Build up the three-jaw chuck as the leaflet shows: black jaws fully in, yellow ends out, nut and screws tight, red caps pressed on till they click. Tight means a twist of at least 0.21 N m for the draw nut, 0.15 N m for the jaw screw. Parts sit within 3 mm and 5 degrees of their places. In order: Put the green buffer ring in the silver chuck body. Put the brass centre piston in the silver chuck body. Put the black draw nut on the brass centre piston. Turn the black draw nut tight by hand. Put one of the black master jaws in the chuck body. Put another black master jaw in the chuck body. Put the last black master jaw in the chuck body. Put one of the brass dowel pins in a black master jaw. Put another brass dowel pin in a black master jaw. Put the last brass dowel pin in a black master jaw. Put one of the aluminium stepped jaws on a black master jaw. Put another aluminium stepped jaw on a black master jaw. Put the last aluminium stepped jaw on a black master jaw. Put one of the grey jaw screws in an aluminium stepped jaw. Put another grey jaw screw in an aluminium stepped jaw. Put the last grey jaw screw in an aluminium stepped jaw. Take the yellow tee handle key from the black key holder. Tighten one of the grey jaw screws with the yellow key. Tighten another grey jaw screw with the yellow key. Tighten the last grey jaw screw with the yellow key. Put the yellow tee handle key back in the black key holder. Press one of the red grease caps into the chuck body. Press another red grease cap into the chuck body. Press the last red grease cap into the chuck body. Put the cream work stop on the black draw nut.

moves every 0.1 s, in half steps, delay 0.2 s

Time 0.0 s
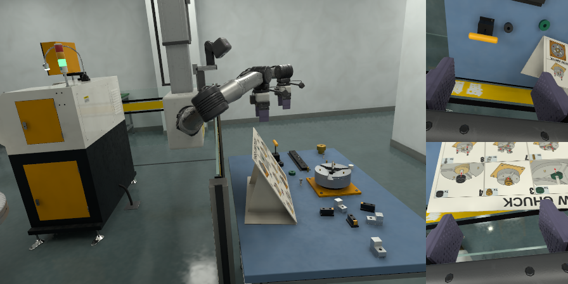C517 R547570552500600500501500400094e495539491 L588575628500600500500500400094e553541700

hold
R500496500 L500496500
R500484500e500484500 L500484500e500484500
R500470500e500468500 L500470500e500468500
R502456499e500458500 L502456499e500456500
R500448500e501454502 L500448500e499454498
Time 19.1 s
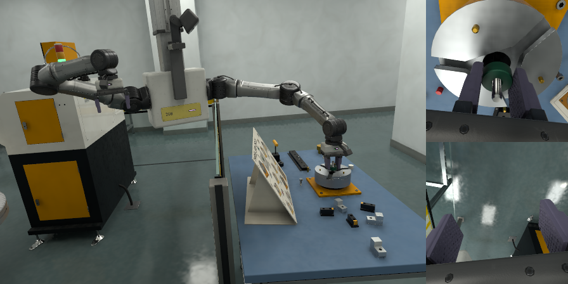C517 R402542518500600500407500464094e327510546 L623633546500600501400500500034e593556615

hold
L500500500
hold
hold
hold
L500500500500500500533
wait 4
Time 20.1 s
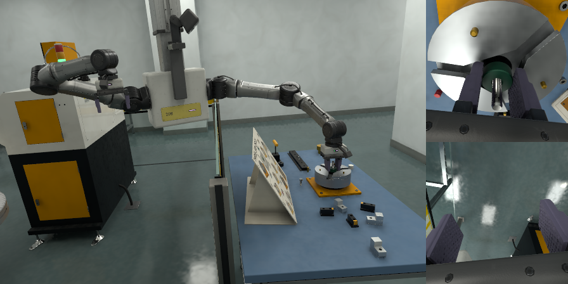C517 R403542518500600500407500464094e327510546 L622633546500600501400500500035e593556615

hold
hold
hold
hold
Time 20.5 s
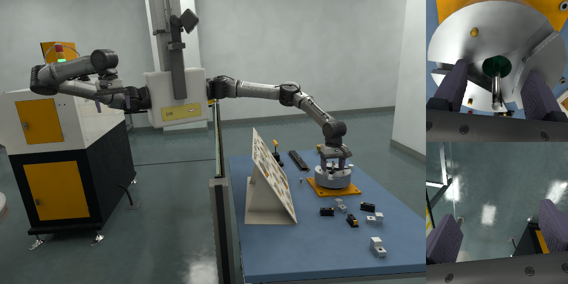C517 R403542518500600500407500464094e327510546 L622633546500600501400500500067e593556615

hold
L500480504
L504464510
L509468530
L513488556
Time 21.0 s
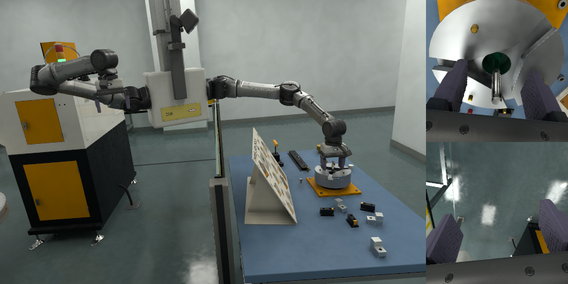C517 R402541518500600500407500464094e327510546 L623629547500600500400500500067e594554617

L521502586
L526508608
L528508621
L528508623
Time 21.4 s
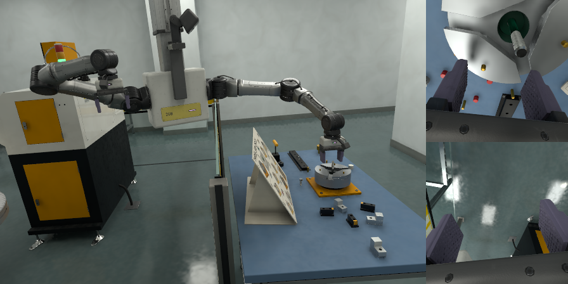C517 R402541518500600500407500464094e327510546 L626628560500600501400500500067e596553628

L528510625
L530510625
L530508625
L530508625
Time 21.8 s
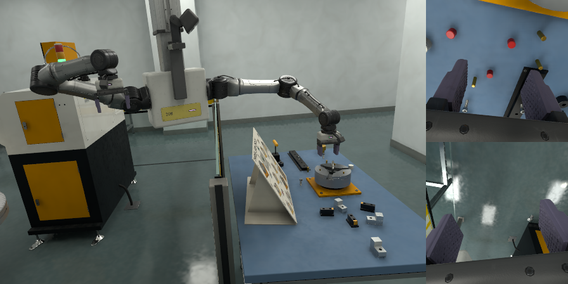C517 R402542518500600500407500464094e327510546 L632630586500600500400500500067e598551650

L530508623
L530510623
L530510625
Re500500500 L528508624e477490564
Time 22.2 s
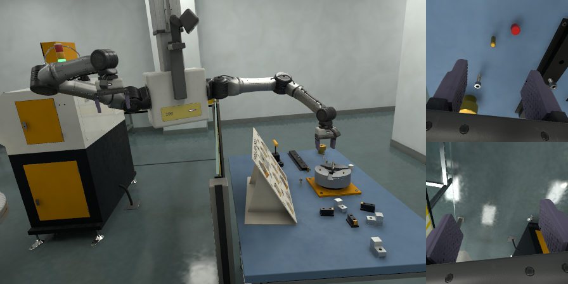C517 R402542518500600500407500464094e327510546 L639632616500600500400500500067e594548672

L528508623
L528508619
L524508602
L519510580
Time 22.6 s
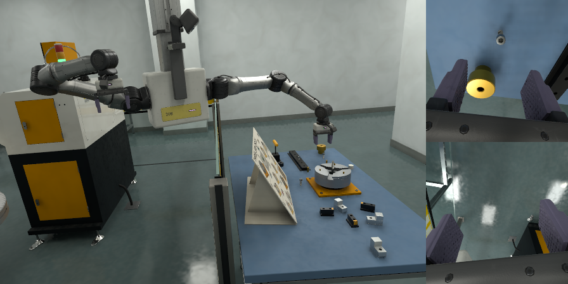C517 R402542518500600500407500464094e327510546 L645634642500600500400500500067e589546684

L513520550
L508528526
L502520508
hold
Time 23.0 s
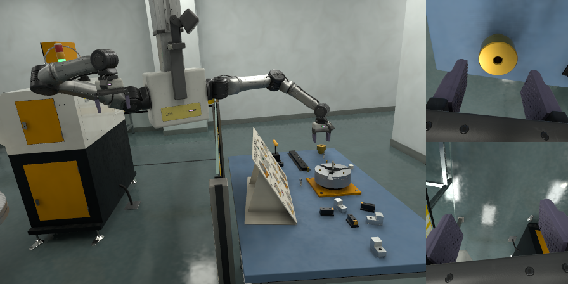C517 R402542518500600500407500464094e327510546 L648638654500600500400500500067e588546685

L500500500
hold
L500502498
L500512490
L498522482
